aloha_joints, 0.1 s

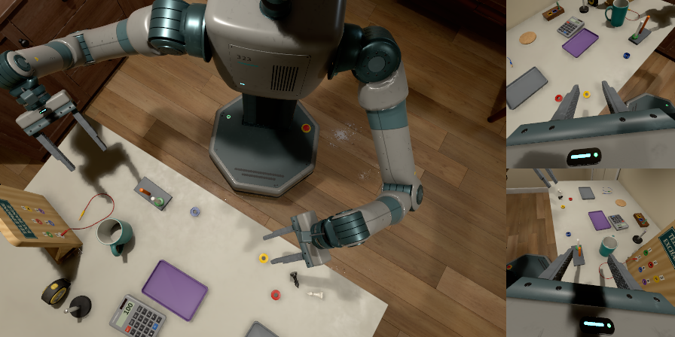R joints -15 51 57 131 -77 97 -21, 385 -451 244, 53 52 -67, 70 -71 0, 86. L joints 38 30 -27 127 -114 93 -1, 546 82 156, 27 -60 -75, -89 -45 4, 56. Torso joints 673. Base. Camera 557 31 1120, -23 -4 -97, -16 99 0
[0.655, 0.523, -0.473, 2.219, -1.989, 1.631, -0.010, 0.44, -0.268, 0.896, 1.000, 2.284, -1.346, 1.689, -0.374, 0.67, 0.673, 0.000, 0.000, 0.000]

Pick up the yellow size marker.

[0.649, 0.496, -0.580, 2.210, -2.180, 1.711, 0.120, 0.44, -0.291, 0.915, 0.782, 2.291, -1.465, 1.681, -0.515, 0.67, 0.672, 0.000, 0.000, 0.000]
